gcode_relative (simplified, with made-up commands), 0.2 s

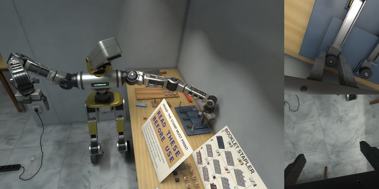R 317 -341 324, 0 0 -100, 0 100 0, 110. L 302 731 54, 0 0 -100, -98 -20 0, 25. Base. Camera 1097 106 1009, -77 14 -63, 16 99 4

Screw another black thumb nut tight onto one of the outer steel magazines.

T2 G91 G1 X-1.4 Y-0.5 Z0.0 A-0.1 B0.0 C-22.3 S18.4
